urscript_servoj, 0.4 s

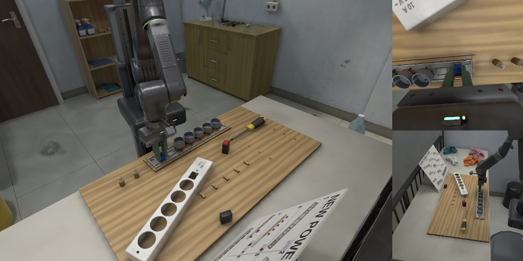R joints 8 35 106 0 39 -18, 444 -121 48, 0 0 -100, 17 -99 0, 17. Torso joints 424. Base. Camera 1012 -306 556, -71 41 -58, 52 86 -3
servoj([0.1407, 0.6186, 1.8435, -0.0025, 0.6791, -0.3111])
rq_move(216)
set_torso([0.424])
set_base([0.000, 0.000, 0.0000])

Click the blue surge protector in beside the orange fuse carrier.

servoj([0.1410, 0.6175, 1.8439, -0.0023, 0.6806, -0.3117])
rq_move(181)
set_base([0.000, 0.000, -0.0001])
